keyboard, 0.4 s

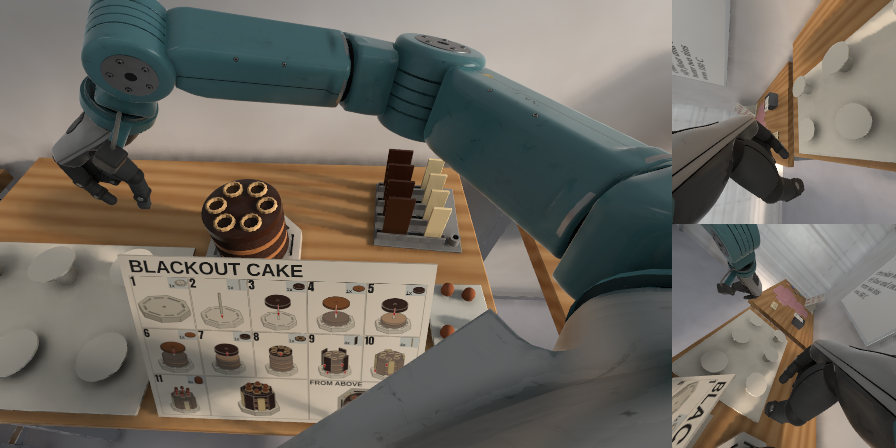R -279 325 296, 0 100 1, -99 0 16, 19, tips 15 24 125, 15 71 126, 7 43 74. L -576 433 96, -34 87 -36, 72 -1 -70, 21, tips 15 -22 124, 16 -72 126, 6 -43 74. Base. Head -31 52. Camera 1485, 0 79 62, 100 0 0

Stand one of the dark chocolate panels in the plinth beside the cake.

R> d71 f20 w50 i2 q1 z25 thumb 0 -11 0 index 0 11 0
